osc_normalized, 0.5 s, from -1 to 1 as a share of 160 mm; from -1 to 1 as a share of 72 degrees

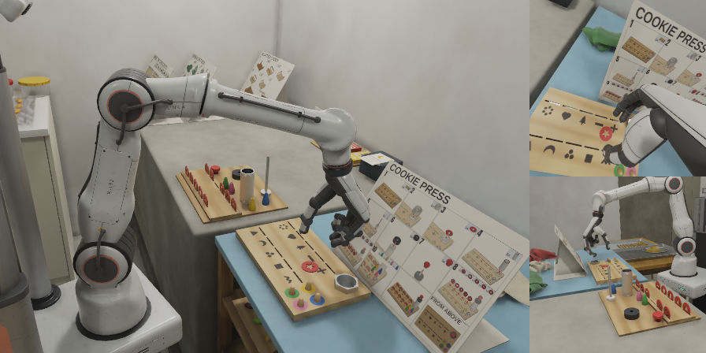R 508 -232 946, -30 28 -91, 80 -45 -40, 68, tips 22 21 177, 33 112 178, 9 108 178, -14 58 94, -30 55 84. Base. Camera -196 -792 1520, 60 67 -44, 76 -65 6

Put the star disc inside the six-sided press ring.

[-0.033, 0.017, -0.001, -0.073, -0.078, 0.001, 0.46, 0.000, 0.077, 0.000, 0.000, -0.069, 0.001, 0.000, -0.058, 0.004, 0.000, 0.000, 0.000, 0.000, 0.000, 0.000, 0.000, 0.000, 0.000]
